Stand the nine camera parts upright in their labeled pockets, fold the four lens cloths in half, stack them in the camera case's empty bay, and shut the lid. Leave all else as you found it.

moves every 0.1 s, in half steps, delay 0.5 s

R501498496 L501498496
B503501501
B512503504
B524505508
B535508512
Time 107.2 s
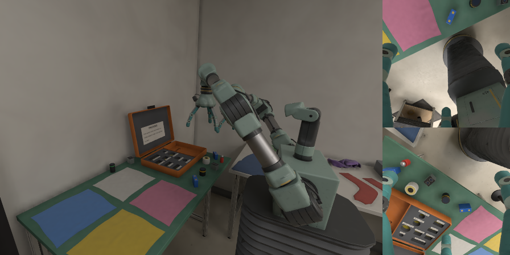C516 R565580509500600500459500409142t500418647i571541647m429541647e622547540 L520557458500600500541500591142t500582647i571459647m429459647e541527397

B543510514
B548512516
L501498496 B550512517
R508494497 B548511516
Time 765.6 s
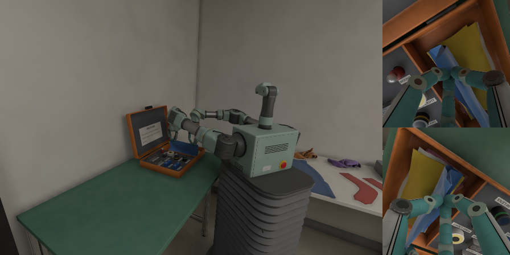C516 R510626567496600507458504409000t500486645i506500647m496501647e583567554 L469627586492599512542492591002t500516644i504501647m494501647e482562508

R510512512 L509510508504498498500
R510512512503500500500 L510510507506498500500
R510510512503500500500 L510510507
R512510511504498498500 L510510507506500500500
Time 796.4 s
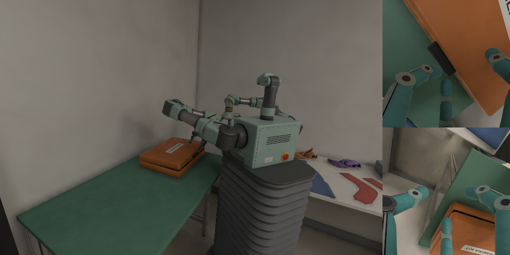C516 R575602592494600503445499417060t500463647i533519647m467519647e648546576 L518620537471594515417467545047t500566647i513493647m488493647e475546499

L483500506494504489500t500495500
L485500505494504489500t500495500
L485498505494506489500t500495500i497501499m503501499
L486498506494506489500t500495500
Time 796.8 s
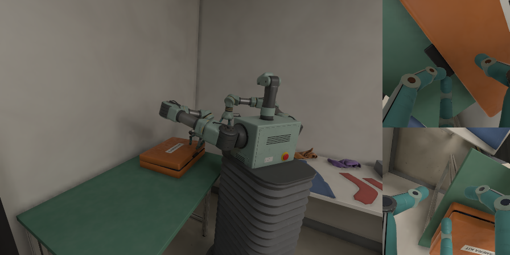C516 R575602592494600503445499417060t500463647i533519647m467519647e648546576 L515620539478597512416475549030t500553646i507496647m493496647e471548495

L486498506494506489500t500495500
L486498506494506489500t500495500
L486498506492506488500t500495500
L487498505494506489500t500495500
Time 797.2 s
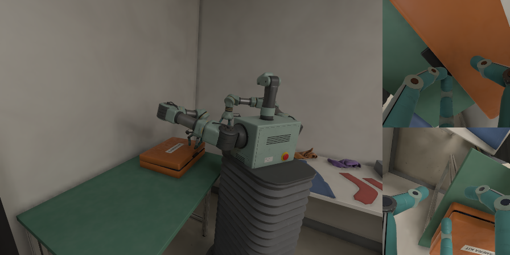C516 R575602592494600503445499417060t500463647i533519647m467519647e648546576 L513621540485598508416483552025t500546646i507497648m494497648e469549492

L487498505494504492500t500495500
L489498503496504493500t500495500
L492498503496502493500t500495500
L493498502497502494500t500495500
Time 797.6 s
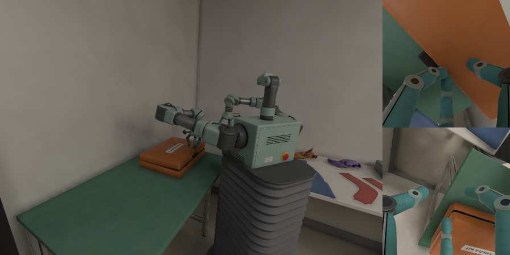C516 R575602592494600503445499417060t500463647i533519647m467519647e648546576 L511621541491599506417489555021t500541646i507497648m494497648e467551489

L496498502498502496500t500495500
L499500499t500495500
L501502499499500499500t500495500
L501502499t500495500
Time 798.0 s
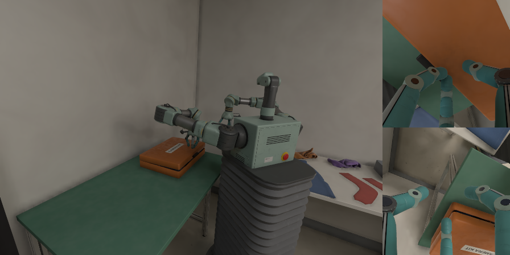C516 R575602592494600503445499417060t500463647i533519647m467519647e648546576 L508621542497600502419497558016t500534646i507497648m494497648e466552487

L501504499t500495500
L501506499t500495500
L501506499t500495500
L501506499t500495500
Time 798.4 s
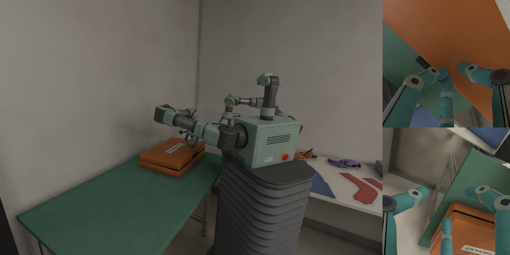C516 R575602592494600503445499417060t500463647i533519647m467519647e648546576 L507621542500600500419500559012t500528646i507497648m494497648e465553487

L503506497t500495500
L503508497t500495500
L503508497t500495500
L501506499t500495500
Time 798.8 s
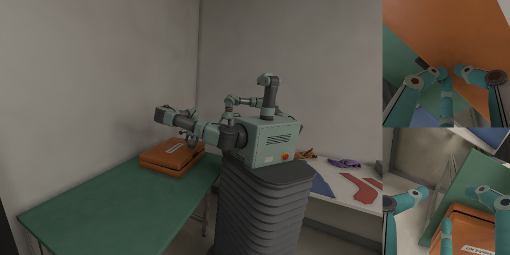C516 R575602592494600503445499417060t500463647i533519647m467519647e648546576 L507622543500600500419500559008t500522647i507497648m494497648e465553487

L501504499t500495500
Lt500495500
Lt500495500
Lt500494500
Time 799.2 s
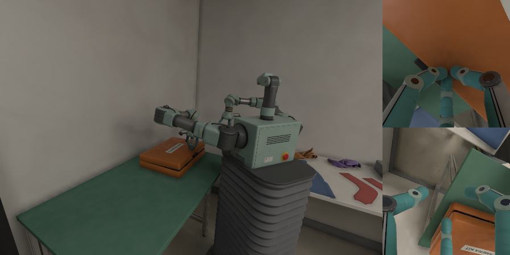C516 R575602592494600503445499417060t500463647i533519647m467519647e648546576 L507624542500600500419500559003t500515647i507497648m494497648e465554487

Lt500497498i494503497m506503497
Lt500496497i492504496m508504496
Lt500496497
L501498499m507504496
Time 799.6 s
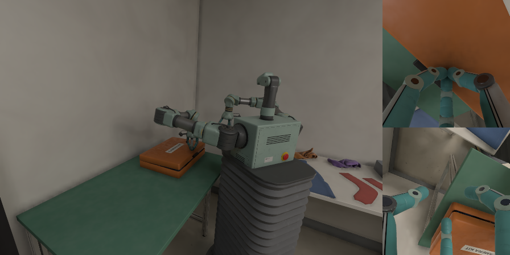C516 R575602592494600503445499417060t500463647i533519647m467519647e648546576 L507625543500600500419500559000t500510647i507497648m493497648e465555487

L501502499
L501504499
L501504499i493504496
L501504499
L501504499i494504496m506504496
L503506497
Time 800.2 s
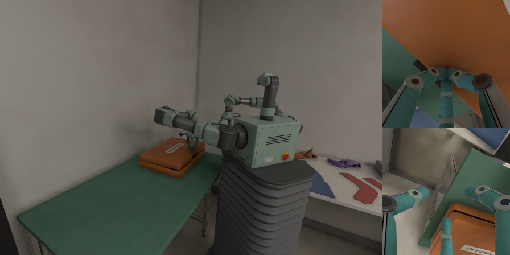C516 R575602592494600503445499417060t500463647i533519647m467519647e648546576 L507625543500600500419500559000t500508647i506497648m494497648e465555487

L503506497
L501508499
L501508499
L501508499
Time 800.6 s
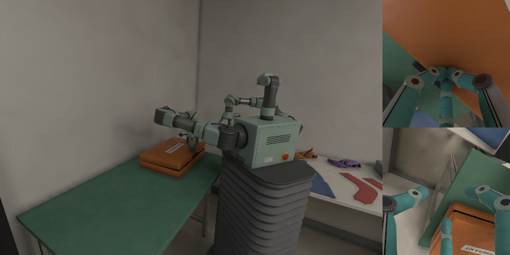C516 R575602592494600503445499417060t500463647i533519647m467519647e648546576 L507626543500600500419500559000t500508647i506497648m494497648e465556487

L501508499
L501504499m505503496
L503504497i495503496
L503502497
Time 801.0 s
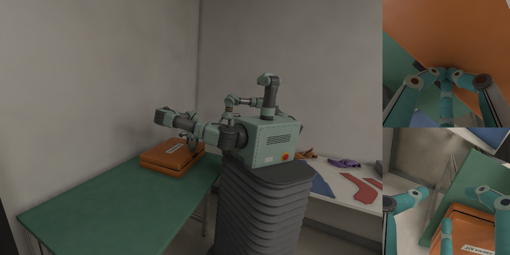C516 R575602592494600503445499417060t500463647i533519647m467519647e648546576 L507627543500600500419500559000t500508647i506497647m494497647e465556487

L503502497
Li495504497m505504497
hold
Lt500488494i485509490m515509490
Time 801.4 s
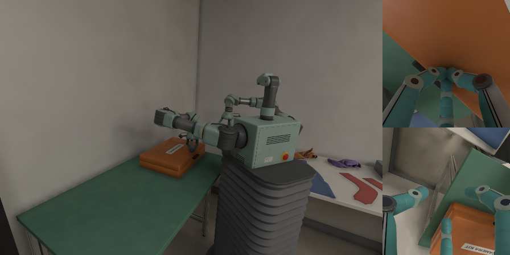C516 R575602592494600503445499417060t500463647i533519647m467519647e648546576 L507629543500600500419500559000t500508647i506497647m494497647e465557488

Lt500480488i475515480m525515480
Lt500477485i471517475m529517475
hold
Li471516476
Lm529516476
hold
L501500499
L501502499i471516475
L500504497
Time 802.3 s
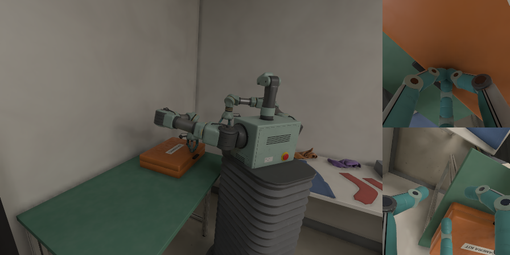C516 R575602592494600503445499417060t500463647i533519647m467519647e648546576 L507629543500600500419500559000t500507646i505498646m495498646e465558488

L500506497
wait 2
Lt500480487i474515479m526515479
Lt500487492i481511487m519511487
Lt500493496i489507493m511507493
Lt500493496i490506494m510506494
Lt500484491i479512485m521512485
Lt500477485i471516475m529516475
L501504499
L501500499
L500494497i470516476m529516476
L500486497
L500476497t500477485
L503466497i471516475
L503468497m530516475
hold
L501490499
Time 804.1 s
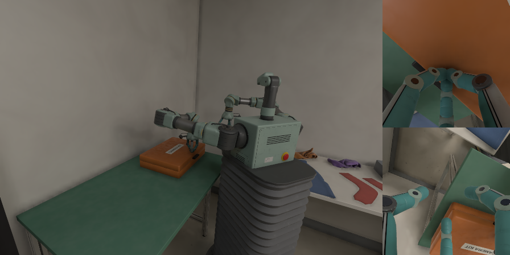C516 R575602592494600503445499417060t500463647i533519647m467519647e648547576 L507629543500600500419500559000t500507646i505498646m495498646e465558488

L501496499t500480487i474515478m526515478
L501496499500502500500t500486492i481511486m519511486
Lt500493496i489506493m511506493
L503498497t500498498i496502497m504503497
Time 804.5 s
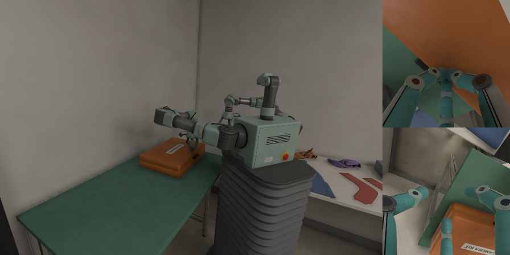C516 R575602592494600503445499417060t500463647i533519647m467519647e648546576 L507625542500600500419500559000t500507646i505498647m495498647e465555487

L503498497t500498498
Li496503497m504503497
L503490497t500500499i499501498m501501498
L505476494500502500500t500512501i511494501m489494501
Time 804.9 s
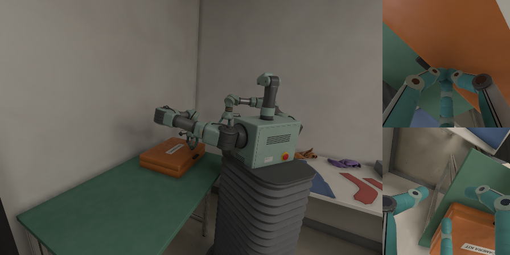C516 R575602592494600503445499417060t500463647i533519647m467519647e648546576 L507624542500600500419500559000t500508646i505498647m495498647e465555487

L508464488500504500500t500525501i523487501m477487501
L512458484500506500500t500527500i527484500m473484500
L515456478500508500500i519488499m481488499
L516458477500510500500
L518458475500510500500t500502500i503497500m497497500
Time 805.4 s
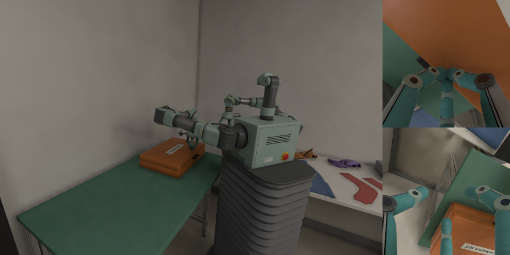C516 R575602592494600503445499417060t500463647i533519647m467519647e648546576 L507624542500600500420500559001t500510646i507498646m493498646e465555487

L518460475500510500500
L518460475500510500500t500499500
L518460478500510500500
L518462478500510500500i499500500m501500500
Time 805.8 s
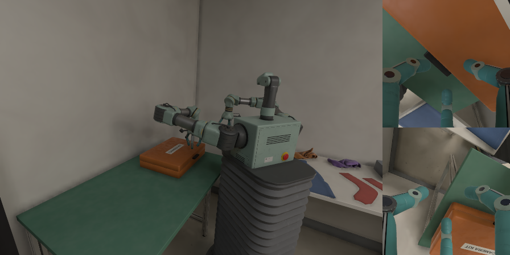C516 R575602592494600503445499417060t500463647i533519647m467519647e648546576 L509617540500600500422500562058t500538646i532483647m468483647e465551486

L516464480500508500500
L514470483500508500500
L511474485500506500500e506480497
L509480487
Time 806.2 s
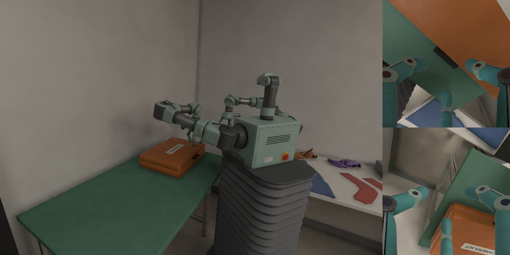C516 R575602592494600503445499417060t500463647i533519647m467519647e648546576 L512611536500600500426500567062t500539646i534481647m466481647e465547484

L507484490500504500500
hold
hold
L503496497
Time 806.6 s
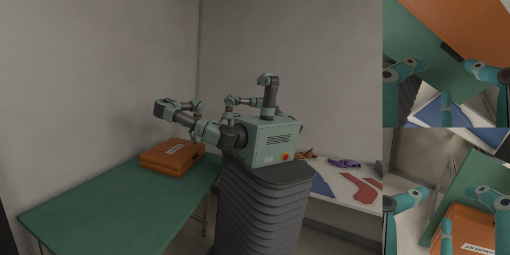C516 R575602592494600503445499417060t500463647i533519647m467519647e648546576 L514605533500600500429500570061t500538646i533481647m467481647e465544482

hold
hold
hold
hold
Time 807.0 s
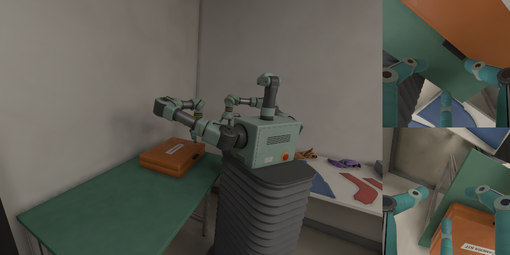C516 R575602592494600503445499417060t500463647i533519647m467519647e648547576 L515603532500600500431500572061t500538646i533481647m467481647e466541481

hold
hold
hold
hold
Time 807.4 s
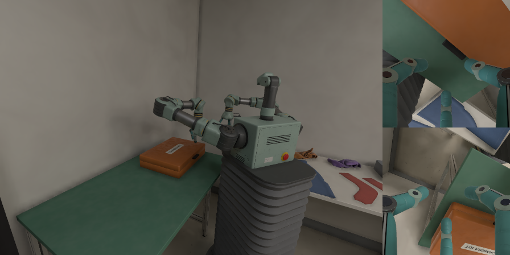C516 R575602592494600503445499417060t500463647i533519647m467519647e648547576 L515603532500600500431500572061t500538646i533481647m467481647e466541481

hold
hold
hold
hold
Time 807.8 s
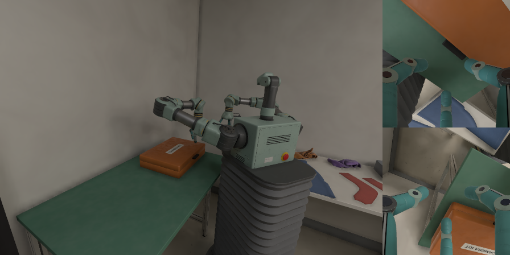C516 R575602592494600503445499417060t500463647i533519647m467519647e648547576 L515603532500600500431500572061t500538646i533481647m467481647e466541481

done
